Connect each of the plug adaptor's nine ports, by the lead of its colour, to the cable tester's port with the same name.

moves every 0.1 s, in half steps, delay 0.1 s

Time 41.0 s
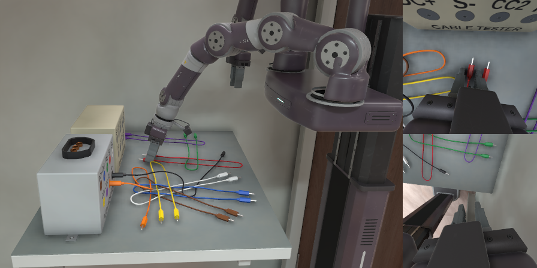C520 R535579590496600497461501592025e556457572 L461635534469595502508500600025e518528505

L500502498
hold
hold
L500502498502500500475
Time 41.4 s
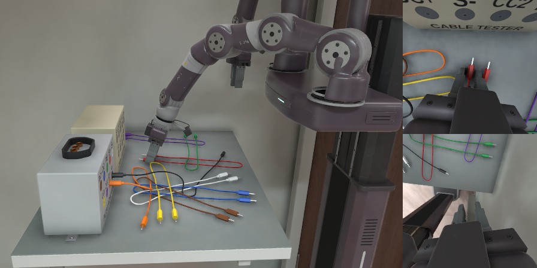C520 R536579590496600497461501592025e556457572 L461635534469595502508500600025e518529505

hold
hold
L502502502
hold
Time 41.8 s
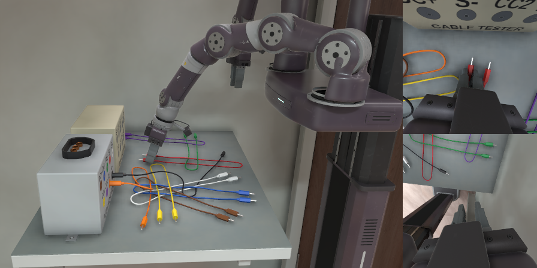C520 R536579590496600497461501592025e556457572 L461635534469595503508500600012e517529505

hold
hold
L502488498500500500500
L503474496
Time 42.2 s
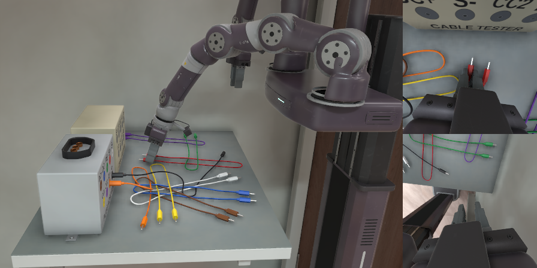C520 R536579590496600497461501592025e556457572 L461635534469595503508500600012e518528505

L503456492
L504442487
L504426476
L504420462500498500500
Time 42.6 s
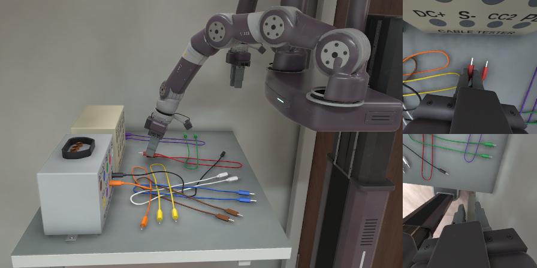C520 R535579590496600497461501592025e556457572 L461627533469595503508500600012e518520505

L503420446500496500500
L504428430498492498500
L504440417498490498500
Re500500498 L504450407498488500500e498438453
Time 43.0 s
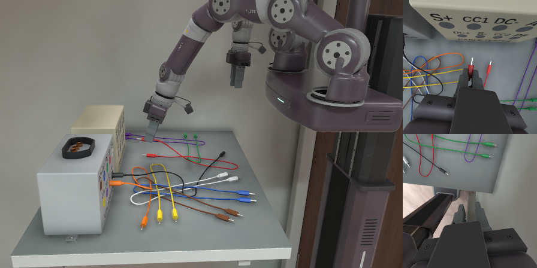C520 R536579590496600497461501592025e556457572 L461611523469595502505499600012e519503498

L502462403498488500500
L501474399500488500500
L497486396500488500500
L495494396498488500500
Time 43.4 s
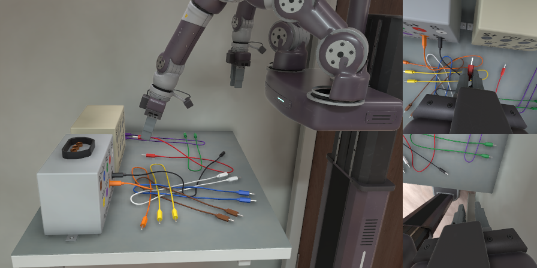C520 R535579590496600497461501592025e556457572 L461602500469595500496499600012e518490484

L492504401498492500500
L489510411
L486518427498498500500
L481520446
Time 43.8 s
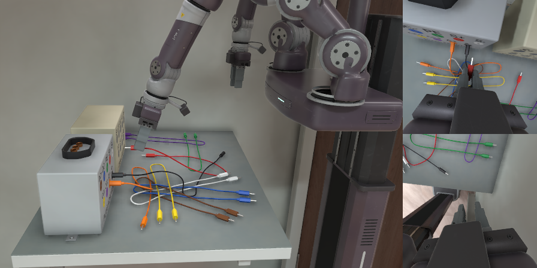C520 R535579590496600497461501592025e556457572 L459604480469595498492500600012e514491473

L481518468
L486512485
L493504495
hold
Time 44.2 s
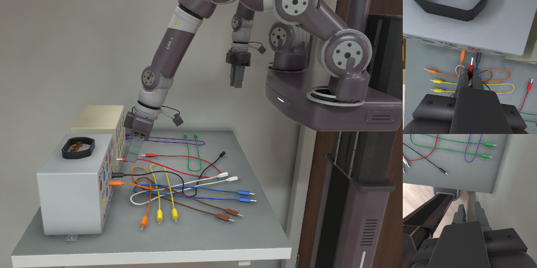C520 R535579590496600497461501592025e556457572 L456608475470595497491500600012e512494471

R502498498
L502498498
hold
hold
hold
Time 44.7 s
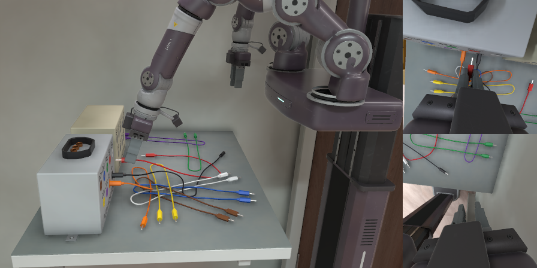C520 R535579590496600497461501592025e556457572 L456608474469595497491500600012e512494471

L494496499502498500500
L488494498
L488496498
L488498498
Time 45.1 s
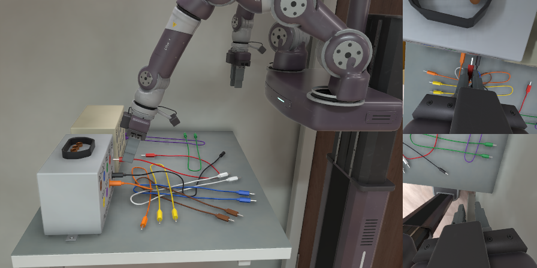C520 R535579590496600497461501592025e556457572 L453608474469595497490500600012e511495470

L490498498
L492498497
L494500497
L492498497
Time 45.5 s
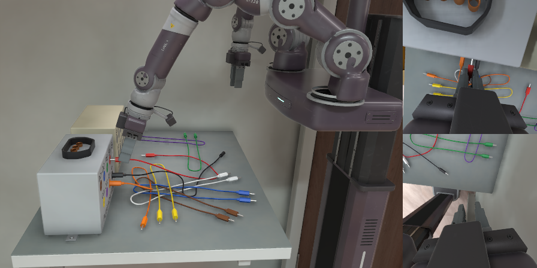C520 R535579590496600497461501592025e556457572 L451608474470595497490500600012e510496470

L492498499
L490498498
L490498498
hold
